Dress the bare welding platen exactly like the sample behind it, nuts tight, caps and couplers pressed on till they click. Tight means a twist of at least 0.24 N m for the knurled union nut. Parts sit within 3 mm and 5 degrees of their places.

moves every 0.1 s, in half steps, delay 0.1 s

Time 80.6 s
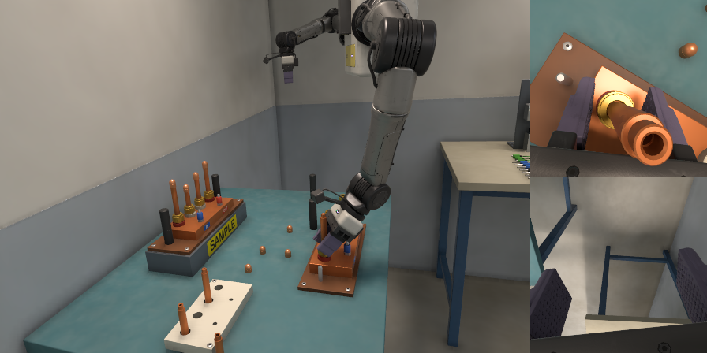C517 R524524684500600500507500600094e589459730 L523611451435576498496500600041e562498431

L502502495499392498500
L504500494500384500500
L507500495500380500500
L506500498500380500500e456534525
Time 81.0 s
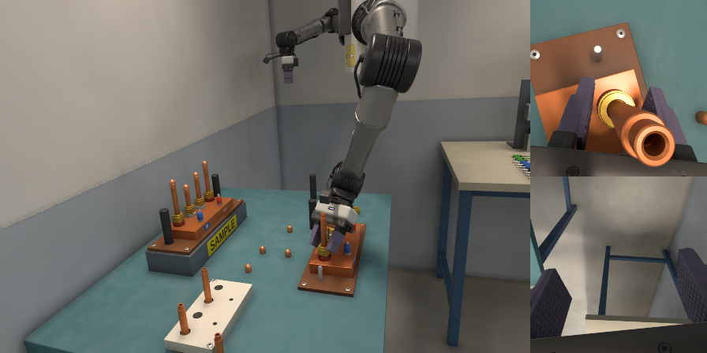C517 R524524684500600500507500600094e589459730 L524611450455576454428500569041e557504434

L504500498500380500500
L504500498498380501500
L506500499500380500500
L505500502500380500500
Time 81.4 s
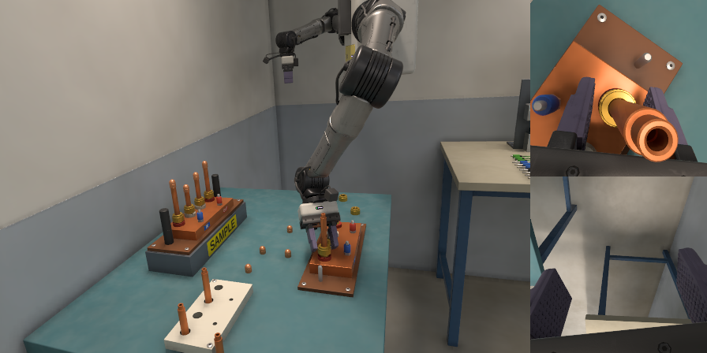C517 R524524684500600500507500600094e589459730 L526612450507576436401500490041e549511439

L503500503500380500500
L504500505500380500500e490504507
L502500506500392500480
L500498504500414500500
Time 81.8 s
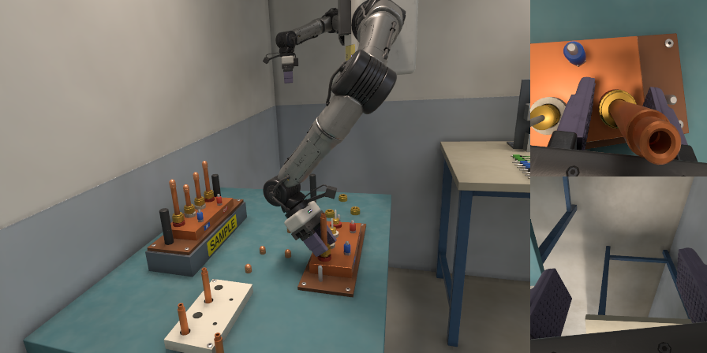C517 R524524684500600500507500600094e589459730 L527612451557576469453500412041e547513441

hold
L500500500500514500500
L499502498500564500500
L498502494500596500500
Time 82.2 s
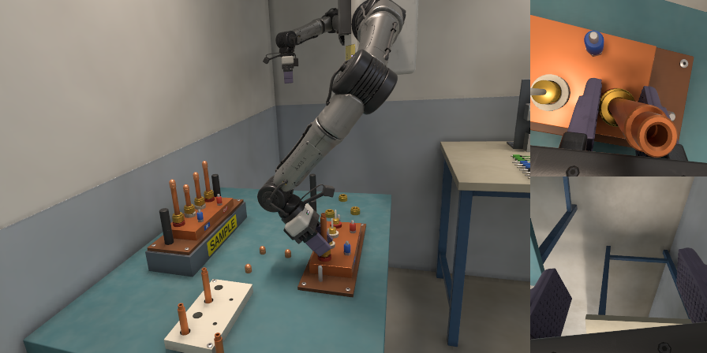C517 R524524684500600500507500600094e589459730 L527611451561576478467500406031e547513441

L495502493500614500500
L495502493500620500500e504490494
L494502496500620500500
L492502497500620500500
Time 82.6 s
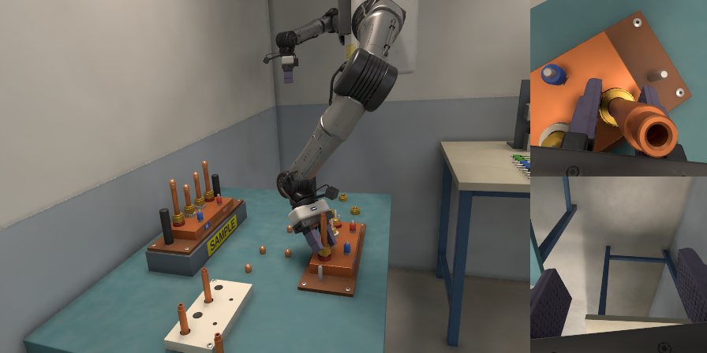C517 R524524684500600500507500600094e589459730 L526611450526576441409500459030e547512440

L492502497500620500500
L491502499500620500500
L492502501500620500500
L493502503500620500500
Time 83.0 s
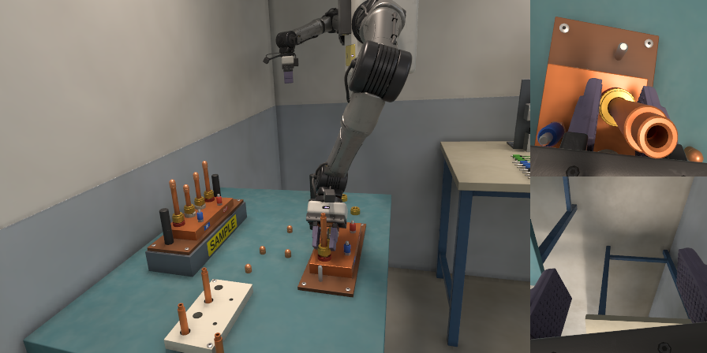C517 R524524684500600500507500600094e589459730 L525611450478576439406500534030e553508437

L493502505500618500500
L493502505499614498500e525462483
L496502506497604499500
L496502506497590499500
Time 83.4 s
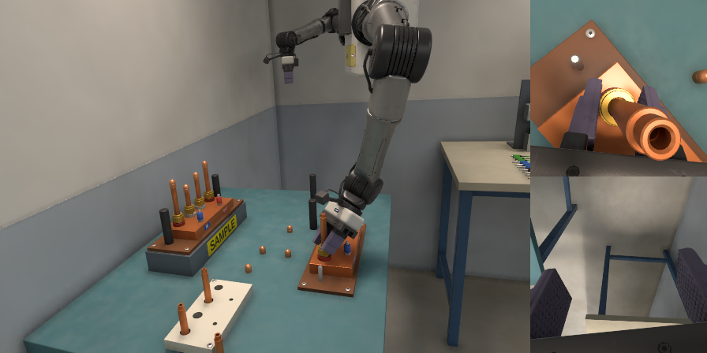C517 R525525684500600500507500600094e589459730 L524612451438576483472499596030e561501432

L496502506498578501500
L498502505498574501500
L498502505498568501500
L500502504498560501515
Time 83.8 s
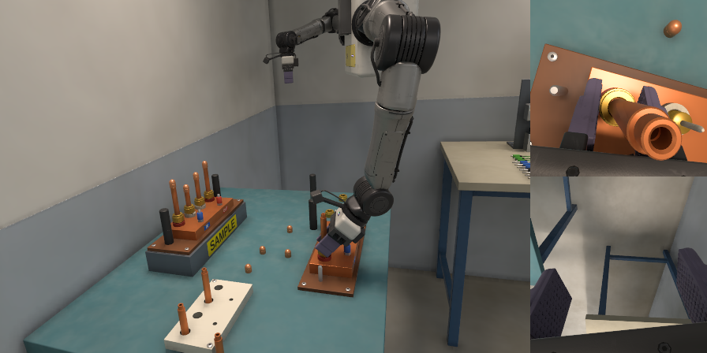C517 R524524684500600500507500600094e589459730 L524612452438576519529499596030e564497431

L499502503498538501511
L499502503
hold
hold
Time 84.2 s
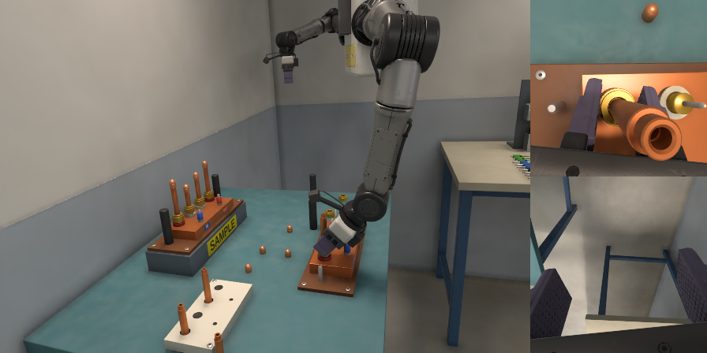C517 R524524684500600500507500600094e589459730 L524612452444576532549499587030e563496431

hold
hold
hold
L499498498500476500500
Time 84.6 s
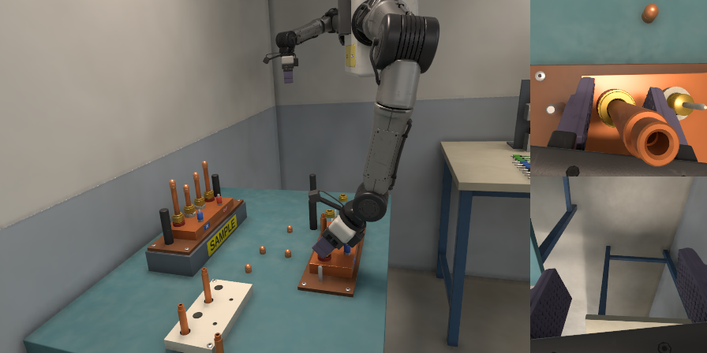C517 R524524684500600500507500600094e589459730 L524612452444576532549500587041e563496431

L497498497500450500500
L499500498500434500500
L498500496500430500500
L500502496499428498500e485514506
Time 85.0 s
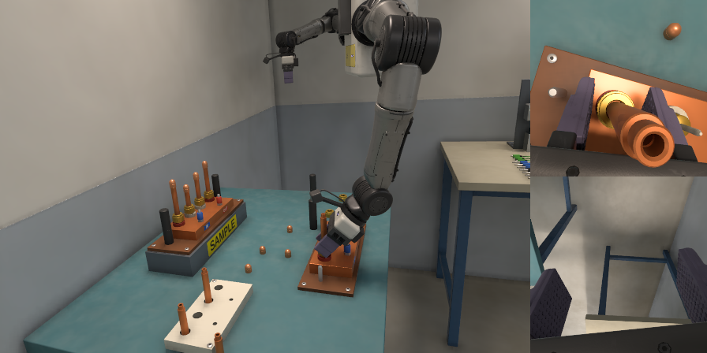C517 R524524684500600500507500600094e589459730 L523611452436576510515500599041e564497431

L501502493499416498500
L499500494500402500500
L504502494500392500500
L504502494500384500500
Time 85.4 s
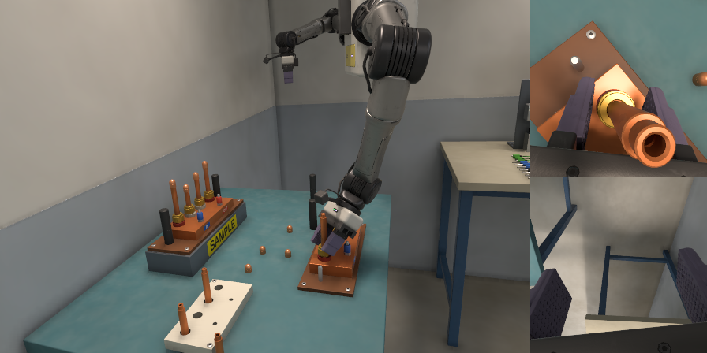C517 R524524684500600500507500600094e589459730 L524612451443576470453499588041e561501432

L505500496500380500500e456538525
L505500496500380500500
L504500498500380500500
L506500498499380498500
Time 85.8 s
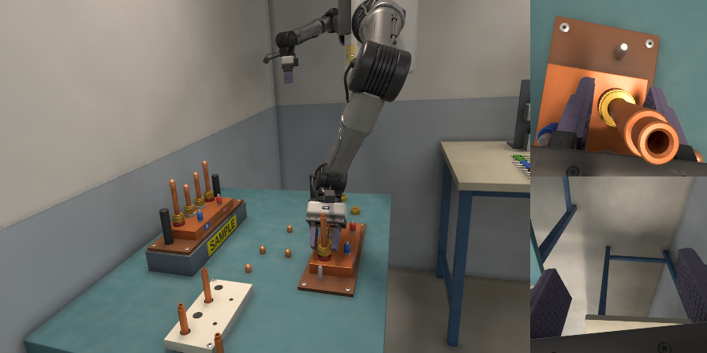C517 R524524684500600500507500600094e589459730 L525612450485577437403500523041e553508437

L504500500499378498500
L503500501498378501500
L503500503498380501500
L506500504500380500500e490504507
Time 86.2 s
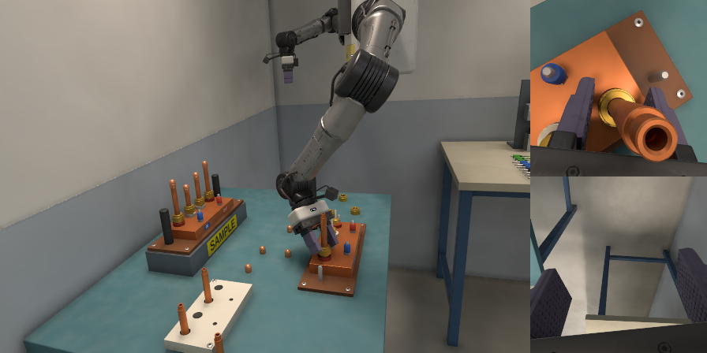C517 R524524684500600500507500600094e589459730 L526612450539576449420500440041e548513440

L504500505500392500480
L500498504500416500500
hold
L500500500500512500500
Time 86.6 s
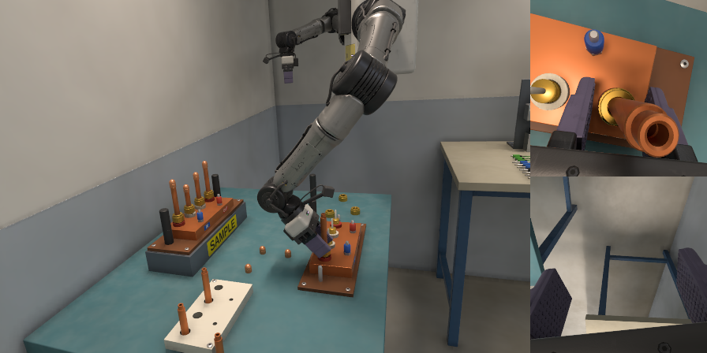C517 R524524684500600500507500600094e589459730 L527612451563576485478500403041e547513441

L499502498500562500500
L497502497500596500500
L495502493500614500500
L493502494500620500500
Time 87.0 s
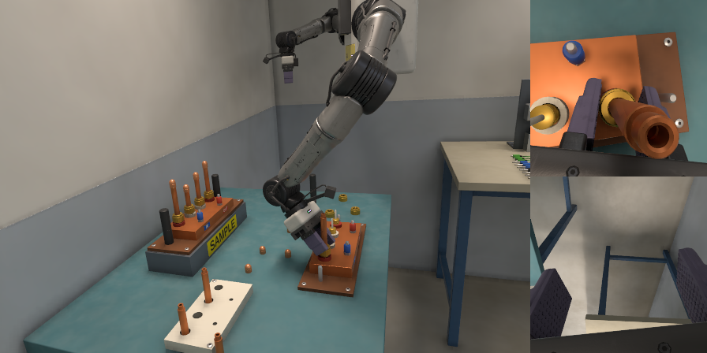C517 R524524684500600500507500600094e589459730 L527612450549576458435500424031e547513441

L494502496500622500500e511486489
L492502497500620500500
L491502499500620500500
L491502499500620500500
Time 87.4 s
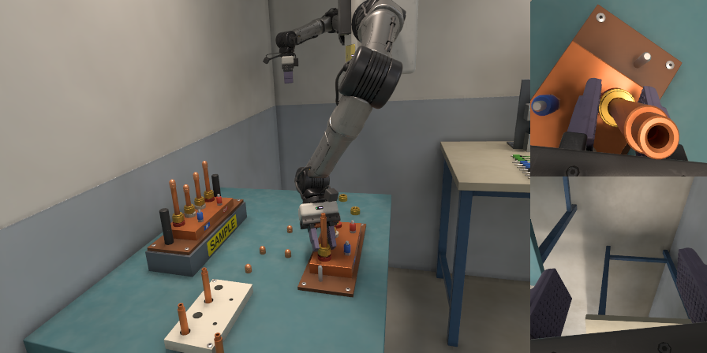C517 R524524684500600500507500600094e589459730 L525612450499576435400500501031e549511439

L492502501502620499500
L493502503500620500500
L493502505500618500500
L494502507499614498500
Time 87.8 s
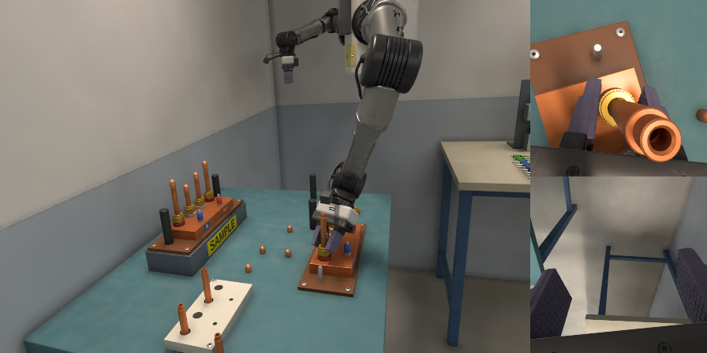C517 R524524684500600500507500600094e589459730 L524612450449576459437499577031e557505434

L496500506497604499500
L496500506498590501500
L498500505498578501500
L499500507498574501500e501488497
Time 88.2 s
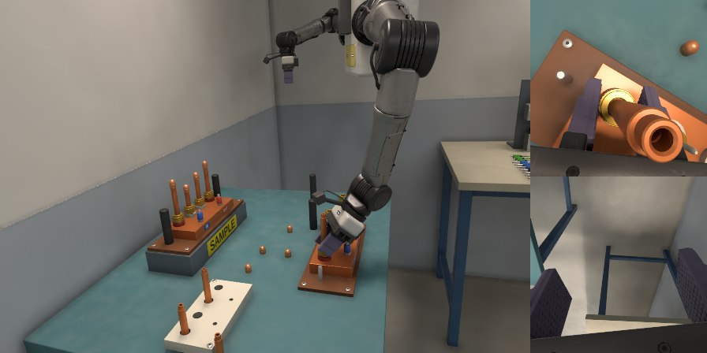C517 R524524684500600500507500600094e589459730 L524612451435576503503499600031e563498431

L498500505498570501500
L500500504497560499514
L499500503497536499510
L499500503498514501500
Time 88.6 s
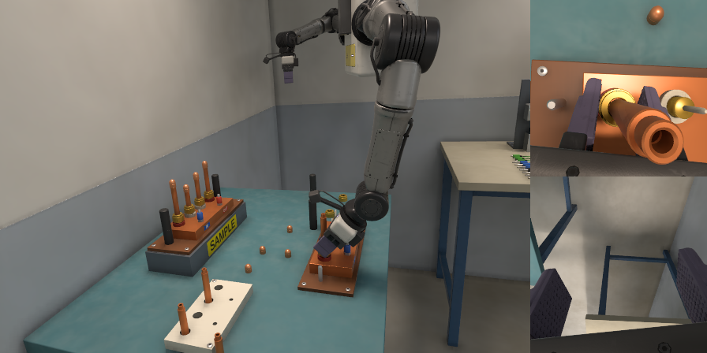C517 R524524684500600500507500600094e589459730 L524612452444577531547499588031e563496431

hold
hold
hold
hold
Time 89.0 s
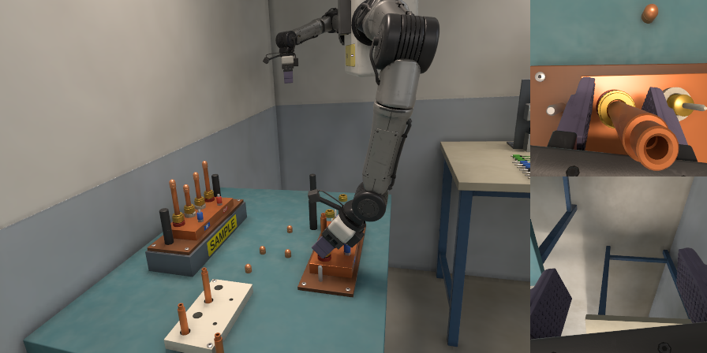C517 R524524684500600500507500600094e589459730 L524612452444576532549500587041e563496431

hold
L499500498500474500500
L498500496500448500500
L499500498500436500500
L498500496500432500500
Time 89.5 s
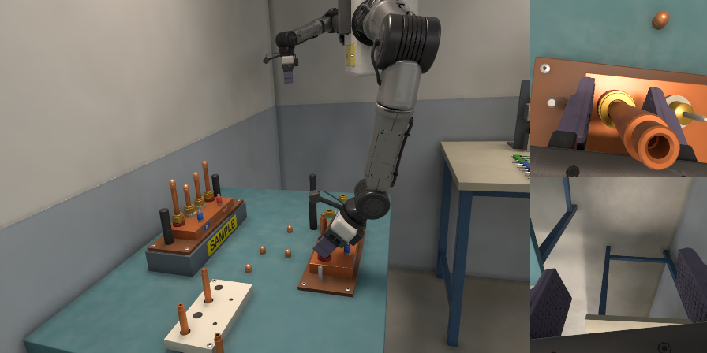C517 R524524684500600500507500600094e589459730 L524612452440576525538500592041e564496431

L500502496500428500500e487514505
L502502495500416500500
L499500494500402500500
L503502492499390498500
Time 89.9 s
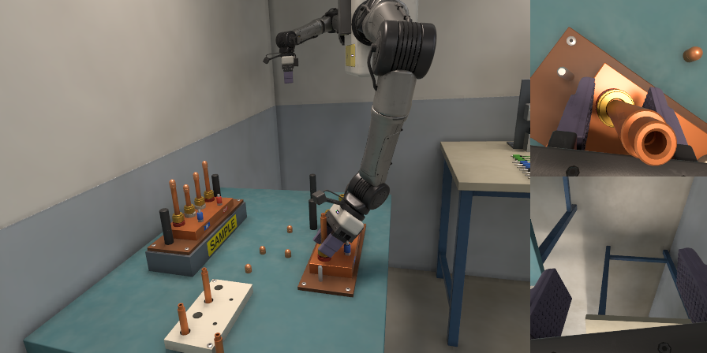C517 R524524684500600500507500600094e589459730 L524612451435576493488500599041e562499432

L504502494499384498500
L505500496500382500500e456538525
L505500496500380500500
L503500497500380500500
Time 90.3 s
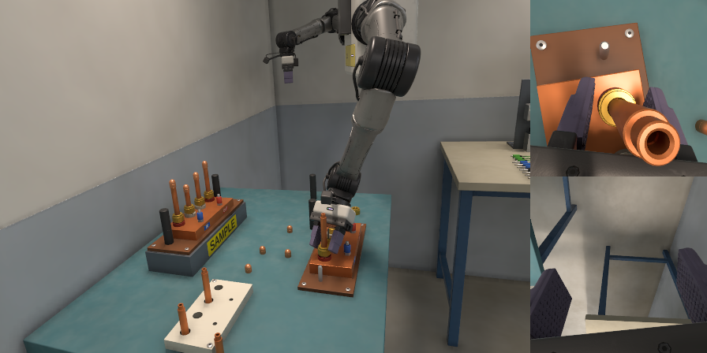C517 R524524684500600500507500600094e589459730 L524612450461577449421500561041e555507436

L506500499500378500500
L504500500498378501500
L504500500498380501500
L503500503500380500500e482508510
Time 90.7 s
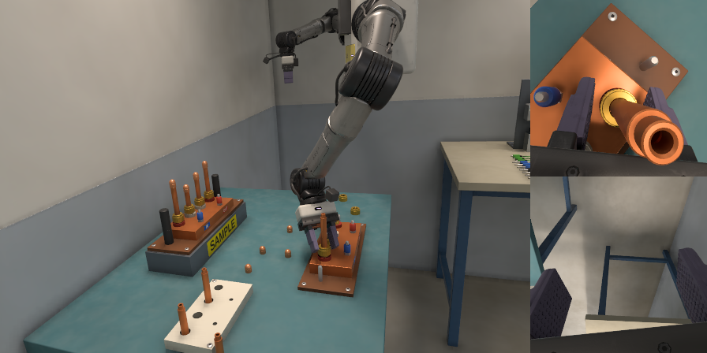C517 R524524684500600500507500600094e589459730 L526612450520576439405500469041e549512440

L504498505500380500500
L500498504500392500480
L502500504500414500500
L502502504500460500500
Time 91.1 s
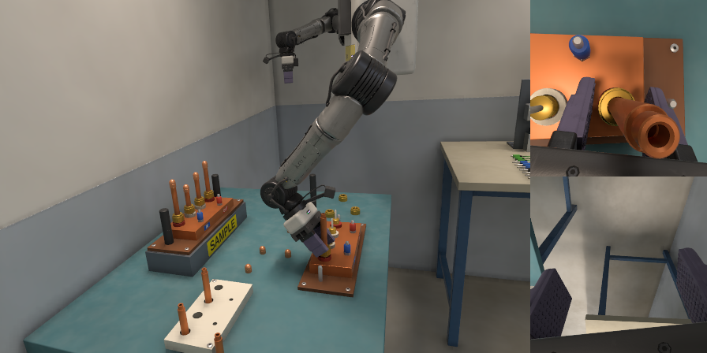C517 R524524684500600500507500600094e589459730 L527612451559576474461500408041e547514441

L500500500500514500500
L498500496500562500500
L498500494500596500500
L495500493500614500500
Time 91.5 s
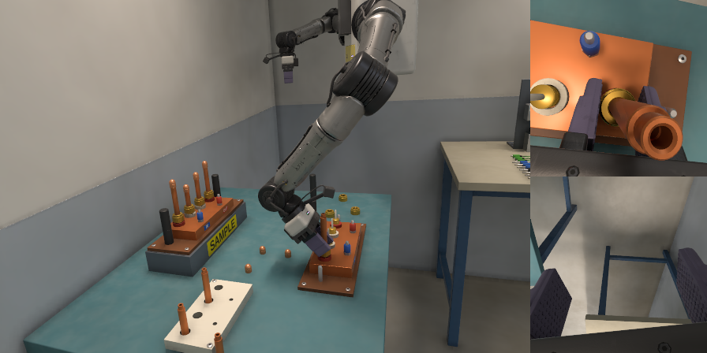C517 R524524684500600500507500600094e589459730 L527612451559576474459500409030e547514441

L495500493500620500500e504488494
L494500496500620500500
L492502497500618500500
L493502499500618500500
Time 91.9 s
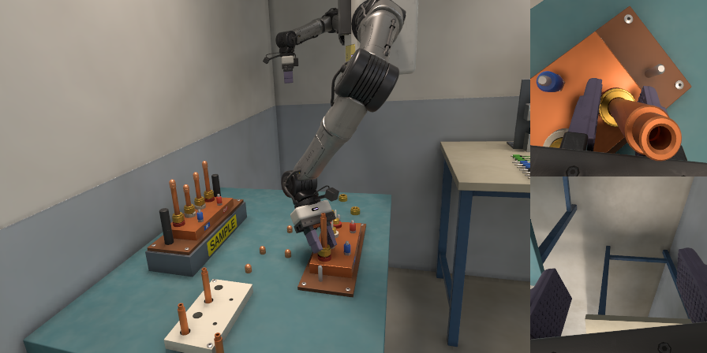C517 R524524684500600500507500600094e589459730 L526612450519576438405500470030e548512440

L491500499500620500500
L492500501500620500500
L493500503500620500500
L493500505500616500500
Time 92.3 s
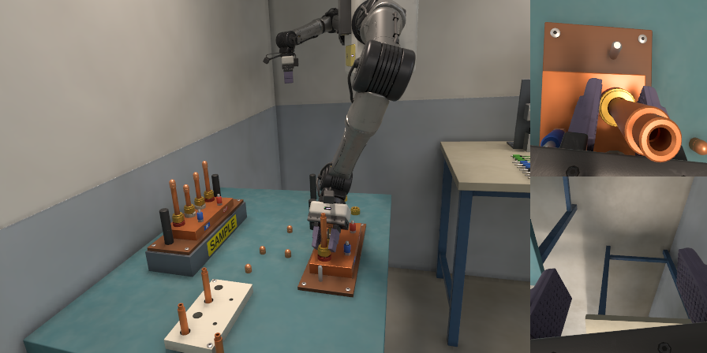C517 R524524684500600500507500600094e589459730 L525612450465576445415500553030e556507435

L493500505500612500500
L496500506500604500500
L496500506498590501500e511474491
L496500506498578501500
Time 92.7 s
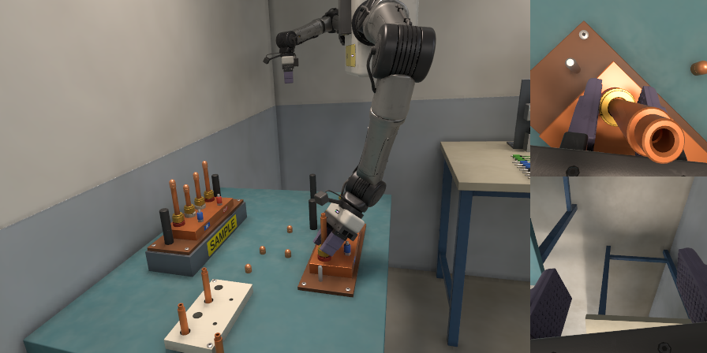C517 R525524684500600500507500600094e589459730 L524612451436576488481499598030e563500432

L498500505498574501500
L498500505498568501500
L500500504498560501515
L499500503498536501511
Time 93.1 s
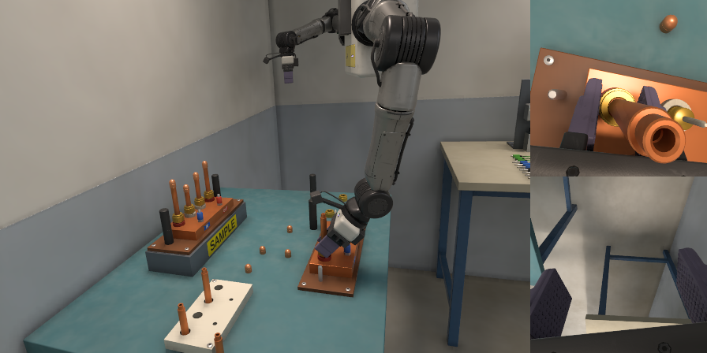C517 R524524684500600500507500600094e589459730 L524612452439576523534499594030e564497431

L499500503498514501500
hold
hold
hold
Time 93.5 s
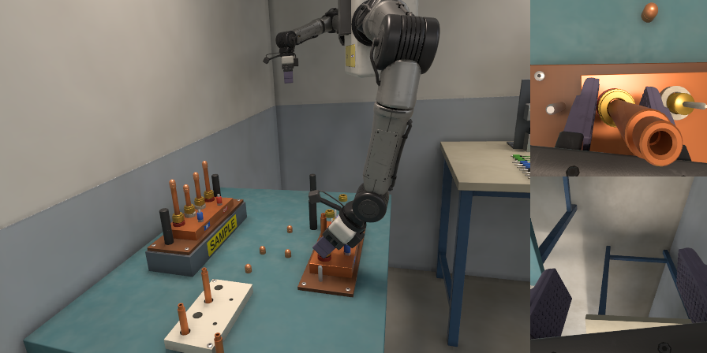C517 R524524684500600500507500600094e589459730 L524612452444576532550500587039e563496431

hold
hold
hold
L499500498500474500500
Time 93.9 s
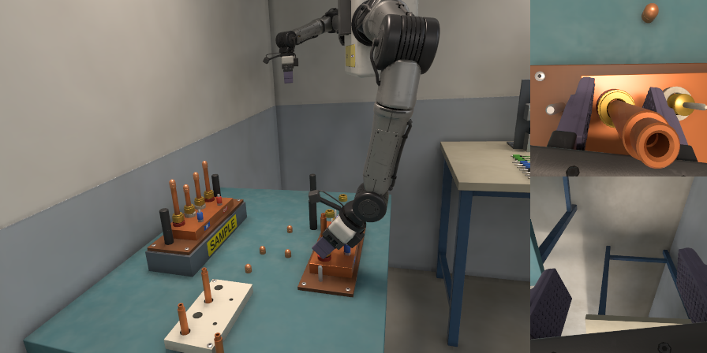C517 R524524684500600500507500600094e589459730 L524612452444576532549500587041e563496431

L497500497500448500500
L499500498500436500500
L498500496500432500500
L500500496499428498500
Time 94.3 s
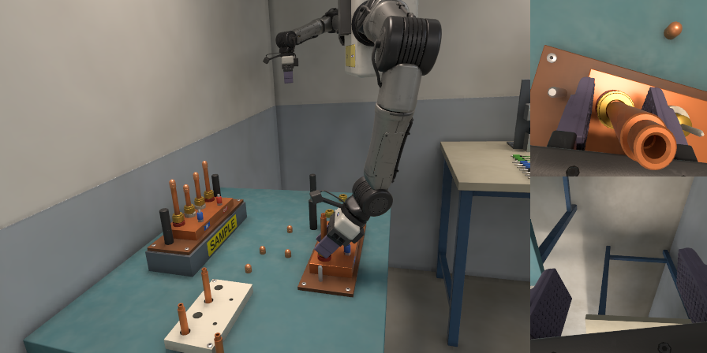C517 R524524684500600500507500600094e589459730 L523612452436576510516500599041e564497431

L500502496500416500500e480520509
L501502493500402500500
L501500493500392500500
L504500494499384498500
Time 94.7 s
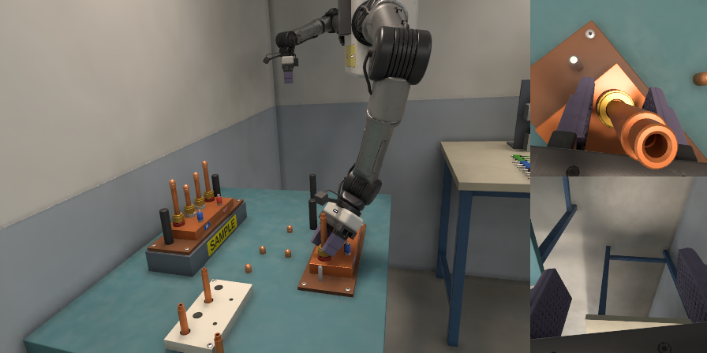C517 R524524684500600500507500600094e589459730 L524612451443576470453500588041e561501432

L505502496500380500500
L505502496500380500500e456532525
L506500498500380500500
L504498498498380501500
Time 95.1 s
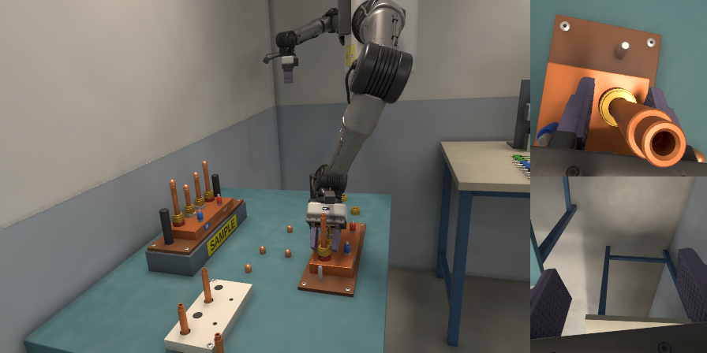C517 R524524684500600500507500600094e589459730 L525612450486577437403500523041e553509437

L506500499498378501500
L504500500500378500500
L503500503500380500500
L503500503500380500500
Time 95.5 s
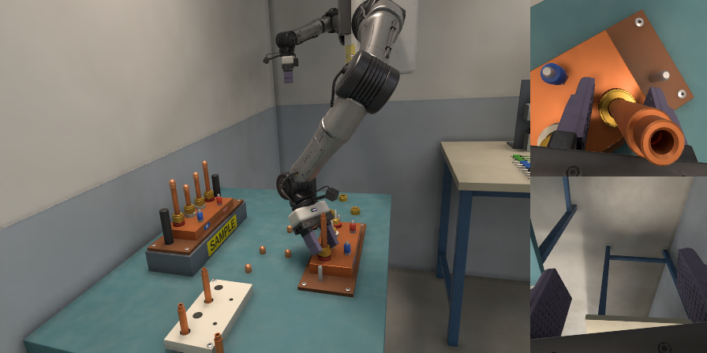C517 R524524684500600500507500600094e589459730 L526612450539576449420500439041e548513440

L504500505500392500480e496502502
L502498504500416500500
L499498503
L500500500500512500500
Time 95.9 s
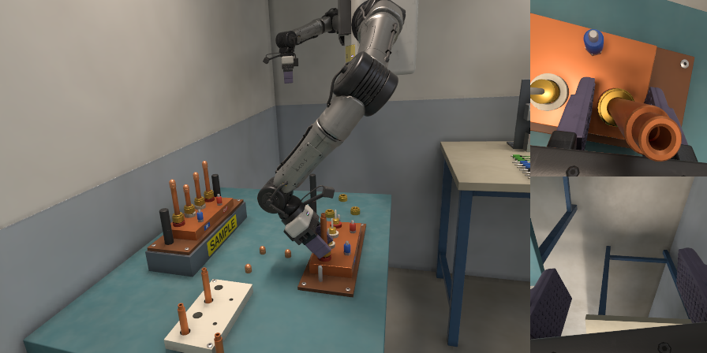C517 R524524684500600500507500600094e589459730 L527612451563576485478500403041e547514441

L499502498500562500500
L498502496500596500500
L497502493500614500500
L495502493500620500500
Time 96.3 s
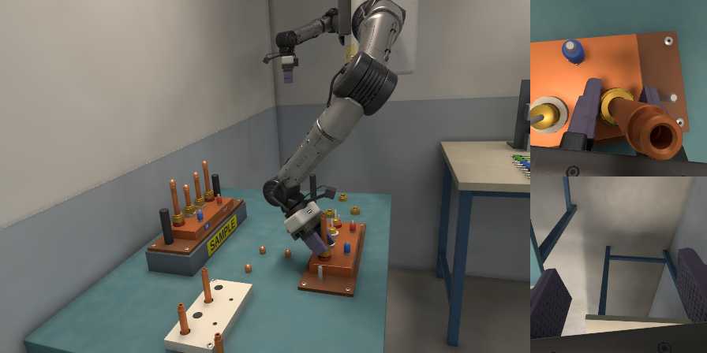C517 R524524684500600500507500600094e589459730 L526612450549576458435500424031e547514441

L493502494500620500500e511488491
L492502497500620500500e516482487
L492502497500620500500
L491502499500620500500
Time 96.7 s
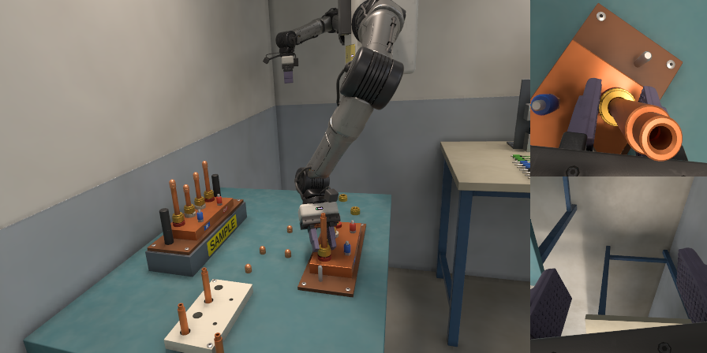C517 R524524684500600500507500600094e589459730 L525612450499576435400500502031e550511439

L492502501500620500500
L493502503500620500500
L493500505500618500500
L494500507499616498500
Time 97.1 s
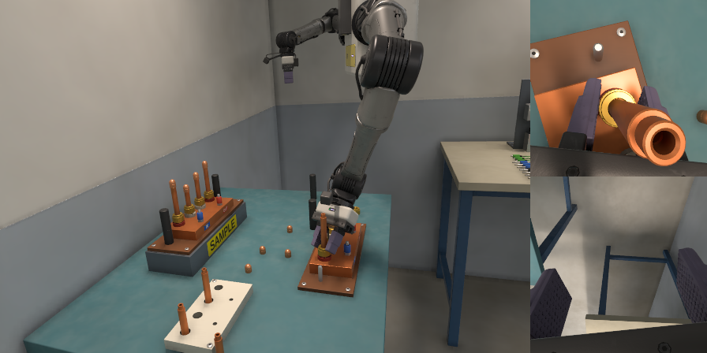C517 R524524684500600500507500600094e589459730 L524612450454576454428499570031e558505434

L497500508499608498500
L499500507498592501500
L501500506498580501500
L501500506498576501500
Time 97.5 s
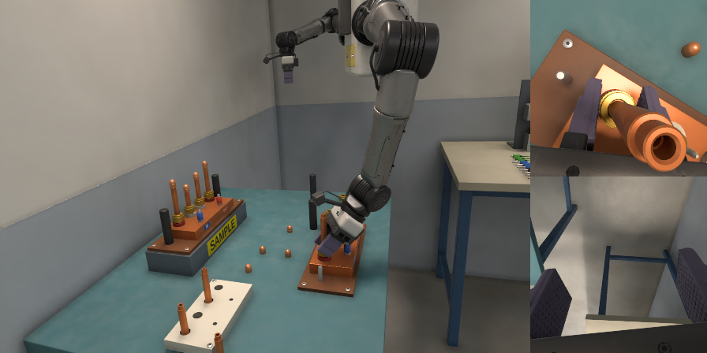C517 R524524684500600500507500600094e589459730 L523612451435576501501499600030e563499431

L502500506497572499500e493486499
L504500505497564499500
L501500502497542499500
L503500501
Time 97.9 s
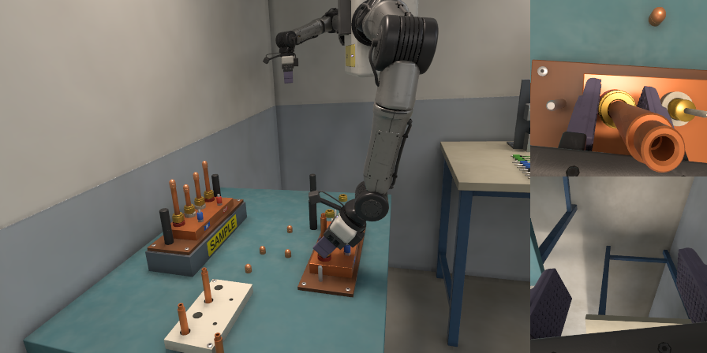C517 R524524684500600500507500600094e589459730 L524612452443576530546500589031e563497431

hold
hold
L502500499500502500515
L502500499500502500511
L502500499500500500500
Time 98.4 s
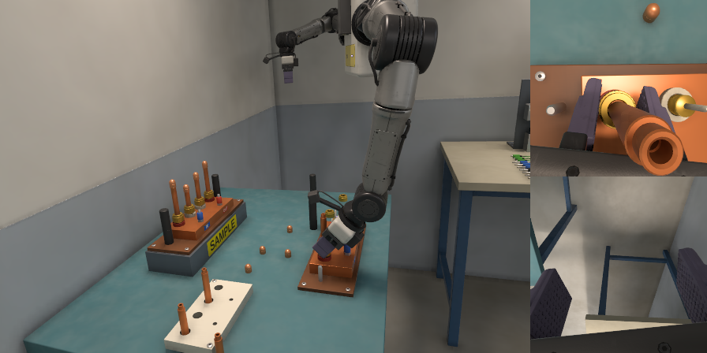C517 R524524684500600500507500600094e589459730 L524612452444577532549500587031e563496431

hold
hold
hold
L506492498
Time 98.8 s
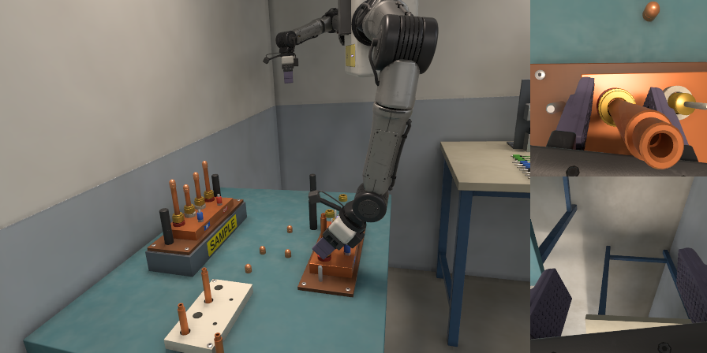C517 R524524684500600500507500600094e589459730 L524612452444577532549500587042e563496431

L519480490
L529458481
L531434480
L521408487
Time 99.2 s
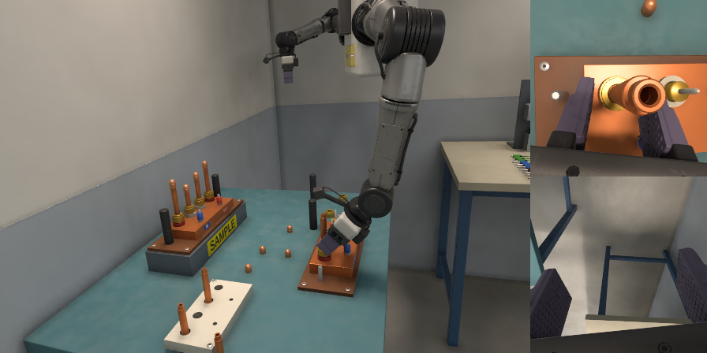C517 R524524684500600500507500600094e589459730 L528608450444577532549500587042e566492430

L508388494
L502378499
L500376500
L498386501
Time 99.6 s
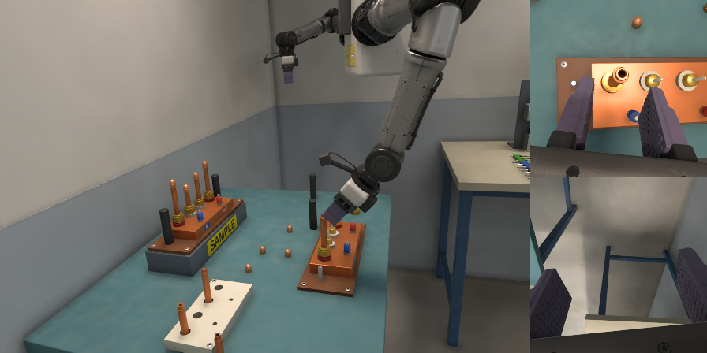C517 R524524684500600500507500600094e589459730 L530586449444577531549500587042e581472428

L498404501
L499428503
L499450503
L498472501
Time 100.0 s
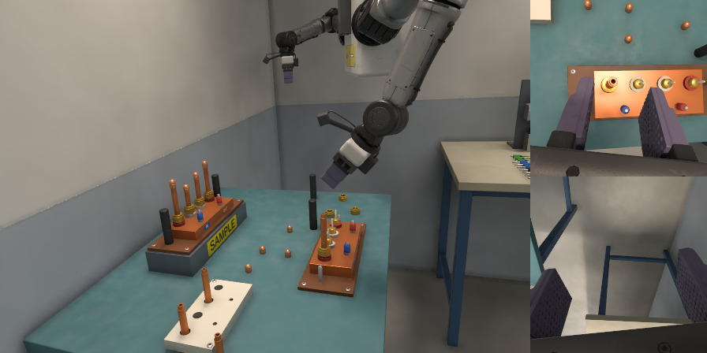C517 R524524684500600500507500600094e589459730 L530565449444577531549500587042e588454431

L500488500
hold
hold
hold
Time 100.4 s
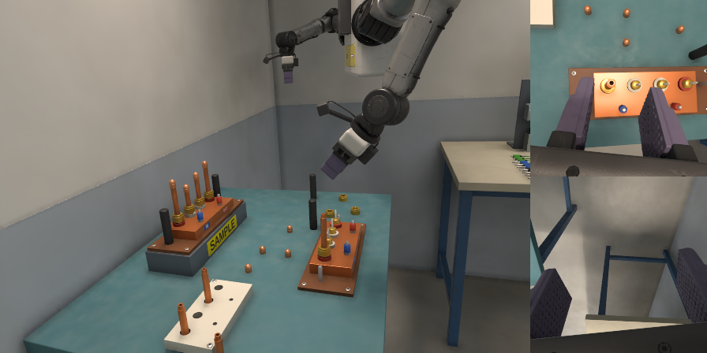C517 R524524684500600500507500600094e589459730 L530561449444577532549500587042e588450432

R500504500 L500504500
R500514500e500516500 L500516500e504518500
R500530500e500532500 L500532500e504534500
R500544500e500544500 L500544500e502546499
R500554500e498550501 L500552500e498552496
